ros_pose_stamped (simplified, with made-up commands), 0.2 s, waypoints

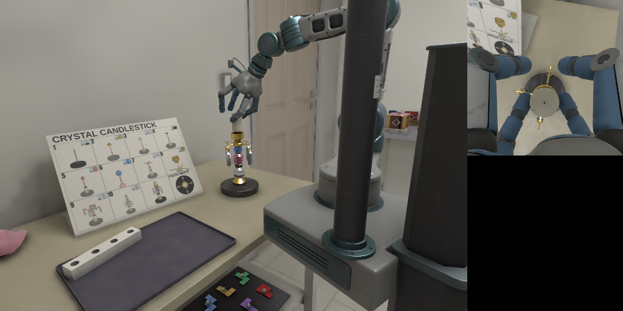R 520 31 295, 54 25 -80, -21 -88 -42, 53, tips 0 -36 157, 35 0 156, 0 36 157, -37 0 157. Base. Camera -323 558 421, 82 -51 -28, -54 -84 -4
pose: {position: {x: 0.5199, y: 0.0311, z: 0.2950}, orientation: {x: -0.936, y: 0.162, z: -0.256, w: 0.179}}
gripper: {position: 0.0531}
thumb: {thumb_x: 0.0000, thumb_y: -0.0356, thumb_z: 0.1566}
index: {index_x: 0.0345, index_y: 0.0000, index_z: 0.1563}
middle: {middle_x: 0.0000, middle_y: 0.0365, middle_z: 0.1570}
ring: {ring_x: -0.0375, ring_y: 0.0000, ring_z: 0.1573}
base: {forward: 0.0000, left: 0.0000, turn_left: 0.000}

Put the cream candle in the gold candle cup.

pose: {position: {x: 0.5200, y: 0.0310, z: 0.2844}, orientation: {x: -0.936, y: 0.162, z: -0.256, w: 0.179}}
gripper: {position: 0.0498}
thumb: {thumb_x: 0.0000, thumb_y: -0.0363, thumb_z: 0.1566}
index: {index_x: 0.0349, index_y: 0.0000, index_z: 0.1567}
middle: {middle_x: 0.0000, middle_y: 0.0337, middle_z: 0.1564}
ring: {ring_x: -0.0344, ring_y: 0.0000, ring_z: 0.1568}
base: {forward: 0.0001, left: 0.0000, turn_left: 0.000}
